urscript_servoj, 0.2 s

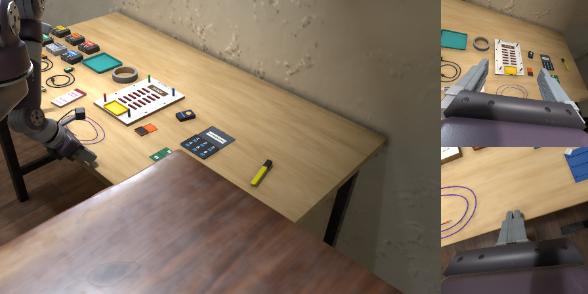R joints -15 60 72 89 34 -67 -144, 240 -260 27, 44 -41 -79, -67 -74 1, 2. L joints -21 6 65 93 -39 -47 -154, 443 -69 301, 52 -69 -50, -70 -68 22, 94. Torso joints 802. Camera -661 -729 824, 79 9 -61, 16 -99 5
servoj([-0.2572, 1.0436, 1.2531, 1.5534, 0.5917, -1.1680, -2.5155]) # right
rq_move(250) # right
servoj([-0.3723, 0.0994, 1.1301, 1.6296, -0.6753, -0.8180, -2.6889]) # left
rq_move(0) # left
set_torso([0.802])

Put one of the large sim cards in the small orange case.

servoj([-0.1196, 1.0528, 1.2686, 1.5470, 0.4593, -1.2567, -2.6355]) # right
rq_move(239) # right
